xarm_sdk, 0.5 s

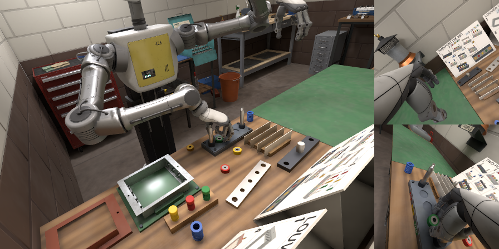R 567 10 38, 0 0 -100, 70 71 0, 28, tips 15 26 134, 26 71 135, 7 70 135, -11 47 60. L 615 335 363, 0 0 -100, -100 0 0, 66, tips 12 -10 134, 25 -92 136, 6 -92 136, -11 -44 71. Base. Camera 1066 -433 534, -73 44 -53, 58 80 -13
right.set_servo_cartesian([567.4, 10.4, 38.1, 179.8, 0.0, 135.5])
right.set_gripper_position(228)
right.move_thumb(14.6, 26.3, 134.0)
right.move_index(25.8, 71.2, 135.0)
right.move_middle(6.6, 69.6, 134.7)
right.move_ring(-11.4, 46.9, 60.2)
left.set_servo_cartesian([614.9, 335.2, 362.9, 179.9, -0.1, -90.0])
left.set_gripper_position(538)
left.move_thumb(11.9, -9.9, 134.1)
left.move_index(25.4, -91.8, 135.5)
left.move_middle(6.4, -91.6, 135.7)
left.move_ring(-10.7, -43.7, 71.2)
base.move(0.0, 0.0, 0.0)

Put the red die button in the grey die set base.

right.set_servo_cartesian([569.8, 12.3, 95.1, 179.7, 0.0, 134.1])
right.set_gripper_position(389)
right.move_thumb(13.4, 17.7, 134.0)
right.move_index(25.8, 82.3, 135.0)
right.move_middle(6.6, 82.9, 134.7)
right.move_ring(-10.8, 43.3, 70.2)
left.set_servo_cartesian([614.8, 335.0, 363.1, 179.9, 0.0, -90.0])
left.move_thumb(11.7, -9.7, 134.1)
left.move_index(25.1, -91.7, 135.5)
left.move_middle(6.4, -91.8, 135.7)
left.move_ring(-10.7, -43.9, 71.0)
base.move(0.1, 0.0, 0.0)
